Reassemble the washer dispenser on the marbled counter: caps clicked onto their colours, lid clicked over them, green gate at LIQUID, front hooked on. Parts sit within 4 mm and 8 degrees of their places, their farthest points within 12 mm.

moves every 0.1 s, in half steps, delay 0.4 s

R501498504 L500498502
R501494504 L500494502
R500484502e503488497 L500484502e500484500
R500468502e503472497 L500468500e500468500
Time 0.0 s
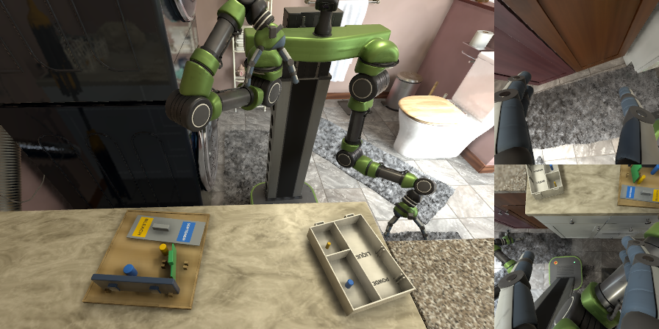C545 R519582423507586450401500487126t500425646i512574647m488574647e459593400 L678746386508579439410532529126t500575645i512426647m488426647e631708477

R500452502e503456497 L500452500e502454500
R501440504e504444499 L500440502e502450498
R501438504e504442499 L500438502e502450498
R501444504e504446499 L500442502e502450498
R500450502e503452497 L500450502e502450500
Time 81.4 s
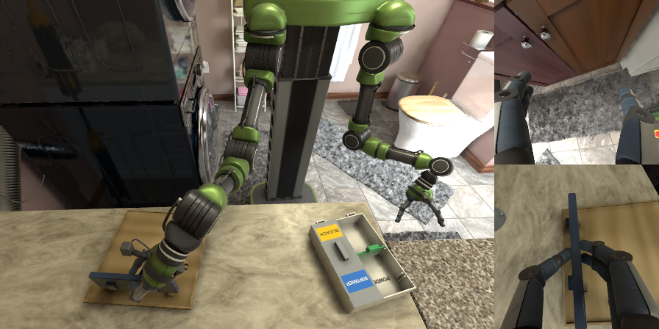C545 R438641301433574504506500600008t500486645i512512646m488511647e496633394 L678716386508579439410532529126t500575645i512426647m488426647e631678477

R534404515500498500500
R565412527500496500500
R594430537500494500500
R612450544502492500500
R619468548502492500500
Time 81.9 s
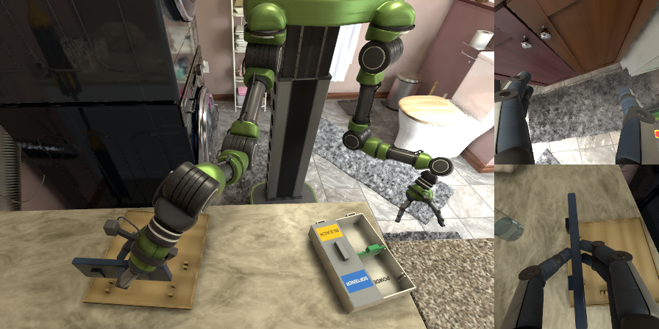C545 R438623301433574504506500600008t500486645i512512646m488511647e495623389 L678716386508579439410532529126t500575645i512426647m488426647e631678477

R621478550502492500500
R623488549502494500500
R623494549502494500500
R623500549502492500500
R623504549502492500500
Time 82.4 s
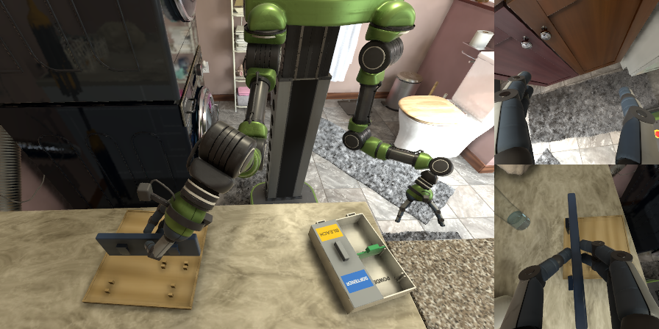C545 R458607308433574500501500600008t500486645i512512646m488511647e504625388 L679716386508579439410532529126t500575645i512426647m488426647e631678477

R623508549502492500500
R623514549502492502500
R621516550502492502500
R619520550502492500500
R619524548502494500500
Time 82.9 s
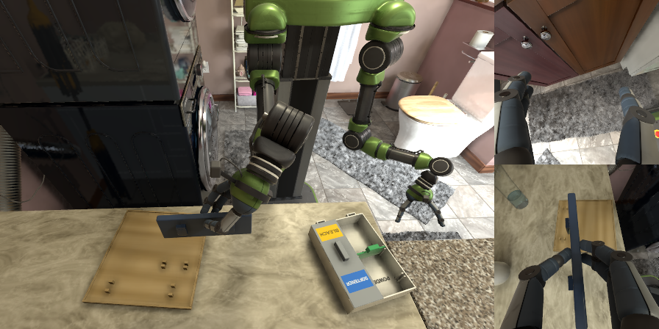C545 R482606318433574497495499600008t500486645i512512646m488511647e519632391 L679716386508579439410532529126t500575645i512426647m488426647e631678477

R617528549502494500500
R616532547502492500500
R616534547502492500500
R614540547502492500500
R612544546500492500500
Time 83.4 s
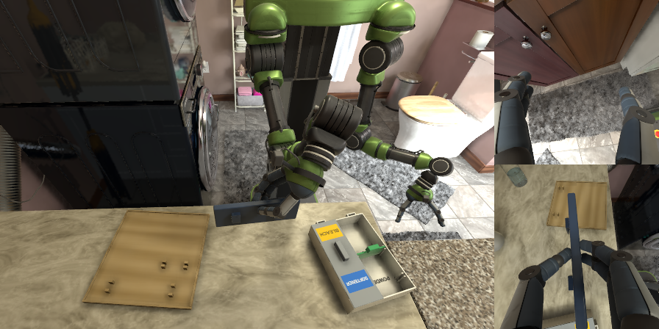C545 R509609328433574493488498599008t500486645i512512646m488511647e535639398 L679716386508579439410532529126t500575645i512426647m488426647e631678477

R610550546500492500500
R608554544502492500500
R603562543502492500500
R599564540502492500500
R583562535
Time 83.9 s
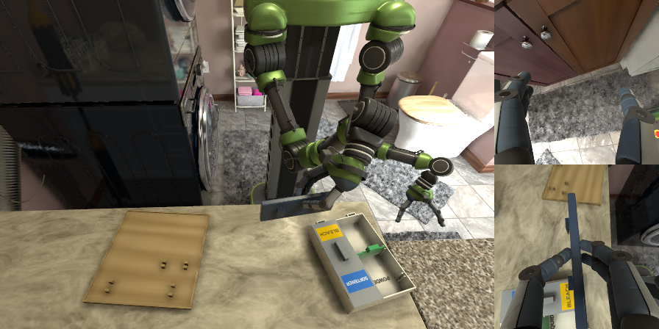C545 R538618340434574490482497598008t500486645i512512646m488511647e548645409 L679716386508579439410532529126t500575645i512426647m488426647e631678477

R565552529500494500500
R545538521
R528526515
R512512508500498498500
hold
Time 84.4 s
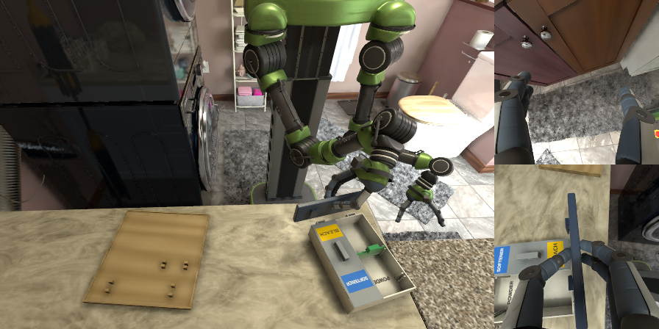C545 R559630348434574487476496597008t500486645i512512646m488511647e556652421 L679716386508579439410532529126t500575645i512426647m488426647e631678477

hold
hold
hold
hold
hold
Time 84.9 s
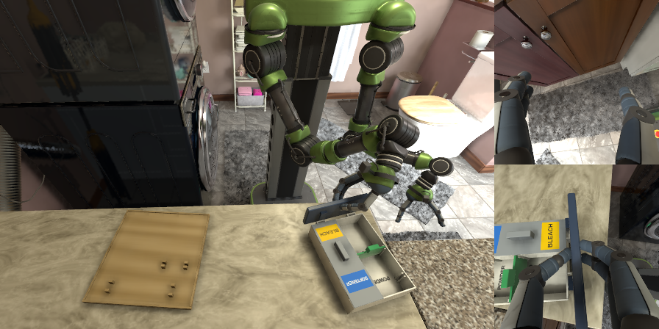C545 R567638351435574485474496596008t500486645i512512646m488511647e557654425 L679716386508579439410532529126t500575645i512426647m488426647e631678477

hold
hold
R497498503
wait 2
R496500501
R498504498500502500500
R499506496
R499508496502502502500
R499510496t500515494i500486494
R498510500500502500500
R498510500
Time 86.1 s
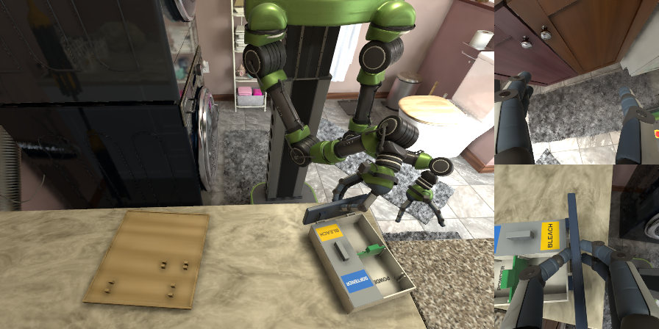C545 R567638351435574485474496596008t500486645i512512646m488511647e557654425 L679716386508579439410532529126t500575645i512426647m488426647e631678477

R497512503
R497512503500500500500
R497514503
R498512502
R498514502
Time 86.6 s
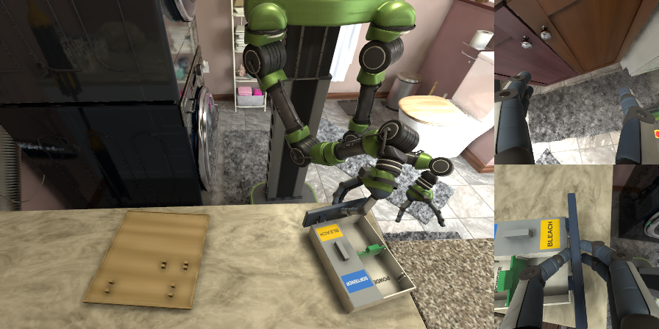C545 R567641350434574486475496597008t500486645i512512646m488511647e557654425 L679716386508579439410532529126t500575645i512426647m488426647e631678477

R498512502
R498512502
R498512502
R498512502
R497510503
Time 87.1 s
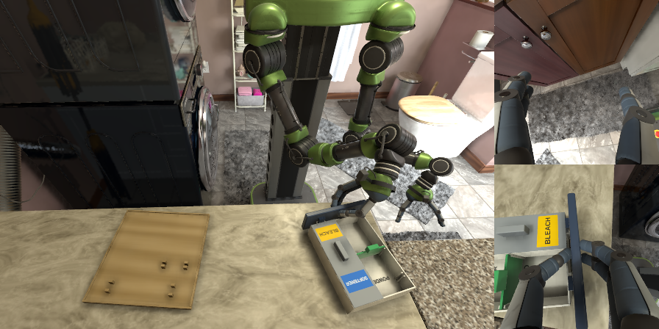C545 R567644350434574486475496597008t500486645i512512646m488511647e556656426 L679716386508579439410532529126t500575645i512426647m488426647e631678477

hold
R498498502
hold
hold
hold
